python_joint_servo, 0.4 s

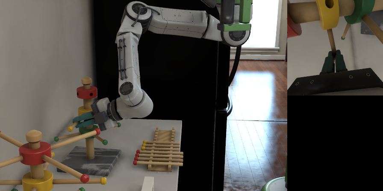R joints 5 103 -130 95 -143 89 -137, 931 124 203, 85 -40 -34, -31 14 -94, 11. Torso joints 453. Base. Camera 1016 1442 671, -22 -93 -28, -97 23 -1
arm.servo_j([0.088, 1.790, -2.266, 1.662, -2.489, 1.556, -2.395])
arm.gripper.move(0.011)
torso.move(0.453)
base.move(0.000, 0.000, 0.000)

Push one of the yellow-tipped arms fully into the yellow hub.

arm.servo_j([0.218, 1.847, -2.147, 1.629, -2.224, 1.322, -2.612])
arm.gripper.move(0.000)
base.move(0.000, 0.000, 0.001)
